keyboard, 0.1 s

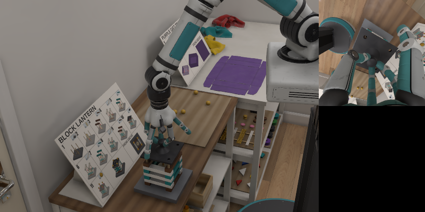R -35 870 1139, 0 100 0, -65 0 76, 22, tips 0 -19 145, 90 -29 144, 11 16 146, -12 16 146, -100 -33 140. Base. Camera 1074, -3 54 84, 100 5 0

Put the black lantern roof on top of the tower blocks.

> w1 x14
